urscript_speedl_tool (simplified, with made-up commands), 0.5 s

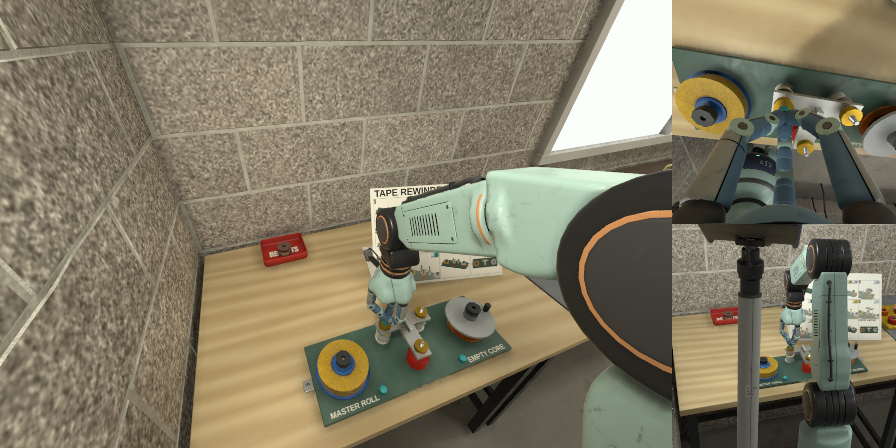R 116 520 368, 0 100 0, 100 0 -3, 0, tips 0 -6 147, 7 4 146, -6 5 147. Base. Camera 619, 0 58 81, 100 0 0

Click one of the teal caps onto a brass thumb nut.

speedl(in_tool([-0.010, 0.038, -0.092, 0.00, -0.01, 0.26]), a=5)
rq_move(209)
set_thumb([0.000, -0.047, 0.007])
set_index([0.040, 0.023, 0.009])
set_middle([-0.046, 0.026, 0.009])
set_base([0.000, 0.000, 0.000])
